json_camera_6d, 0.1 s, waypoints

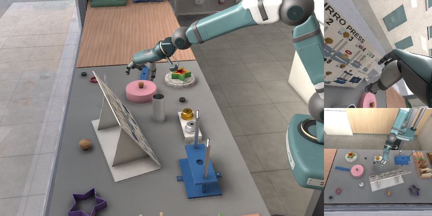R -84 -125 1243, -20 59 78, -97 -22 -9, 52, tips 15 1 125, 15 93 125, 6 43 74. Base. Camera 873, -1 -82 -57
{"arm": {"position": [-0.084, -0.125, 1.243], "rotation": [-0.117, 0.777, -0.619, -0.972, -0.217, -0.088], "gripper": 0.052, "thumb": [0.015, 0.001, 0.125], "index": [0.015, 0.093, 0.125], "middle": [0.006, 0.043, 0.074]}, "base": [0.000, 0.000, 0.000]}

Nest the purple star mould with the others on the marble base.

{"arm": {"position": [-0.102, -0.109, 1.211], "rotation": [-0.132, 0.778, -0.615, -0.972, -0.224, -0.074], "gripper": 0.053, "thumb": [0.015, 0.000, 0.124], "index": [0.015, 0.093, 0.125], "middle": [0.006, 0.043, 0.074]}, "base": [0.000, 0.000, 0.000]}
